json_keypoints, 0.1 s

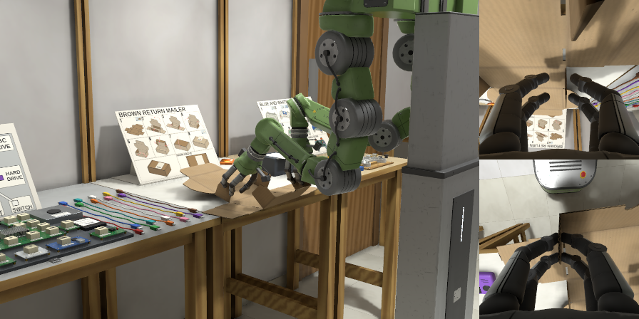R 426 -94 57, -6 5 -100, 3 100 5, 0, tips 18 -4 146, 18 8 146, -18 8 145, -18 -4 145. L 533 121 55, 61 -3 -79, 2 100 -3, 32, tips 18 24 146, 18 -23 147, -18 -23 146, -18 24 146. Base. Camera -755 1527 500, 66 -73 -18, -74 -67 0
{"right": {"points": [433.8, -100.0, 176.9, 426.1, -104.2, 56.8, 426.8, -84.3, 57.7], "thumb": [18.3, -3.7, 146.2], "index": [18.4, 8.1, 146.0], "middle": [-18.4, 7.9, 145.0], "ring": [-18.4, -4.0, 145.1]}, "left": {"points": [458.9, 124.7, 149.5, 533.1, 146.3, 54.2, 531.9, 94.7, 55.5], "thumb": [18.5, 24.2, 146.3], "index": [18.4, -23.4, 146.7], "middle": [-18.4, -23.4, 146.0], "ring": [-18.4, 23.9, 146.1]}, "base": [0.0, 0.0, 0.000]}

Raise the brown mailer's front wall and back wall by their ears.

{"right": {"points": [434.5, -99.9, 176.1, 426.1, -104.7, 56.1, 426.9, -84.3, 56.9], "thumb": [18.3, 26.6, 125.0], "index": [18.4, -34.0, 113.5], "middle": [-18.4, -31.3, 115.2], "ring": [-18.4, 35.0, 114.3]}, "left": {"points": [459.4, 124.7, 149.4, 533.6, 147.8, 54.0, 532.3, 93.4, 55.4], "thumb": [18.5, 25.4, 146.3], "index": [18.4, -25.1, 146.7], "middle": [-18.4, -25.1, 145.9], "ring": [-18.4, 25.7, 146.0]}, "base": [0.0, 0.2, 0.000]}
